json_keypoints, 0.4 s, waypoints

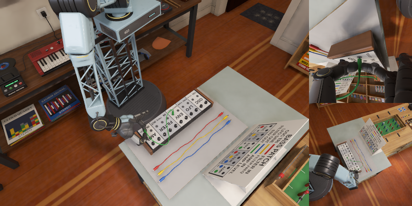R 566 -349 880, 43 53 -73, -77 63 1, 5, tips 0 -17 157, 30 112 167, 0 11 159, -30 109 169. Base. Camera 941 -617 1787, -42 39 -82, 74 67 -6
{"arm": {"points": [514.5, -413.1, 967.0, 575.6, -356.8, 879.5, 556.4, -341.1, 879.8], "thumb": [0.0, -17.4, 157.0], "index": [30.3, 112.4, 167.2], "middle": [0.0, 10.6, 159.3], "ring": [-30.3, 109.1, 169.5]}, "base": [0.0, 0.0, 0.000]}

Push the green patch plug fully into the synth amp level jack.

{"arm": {"points": [513.7, -412.6, 960.7, 572.9, -354.8, 873.2, 557.5, -342.2, 873.4], "thumb": [0.0, -0.5, 147.0], "index": [30.3, 105.5, 171.8], "middle": [0.0, -15.7, 141.3], "ring": [-30.3, 108.6, 169.8]}}
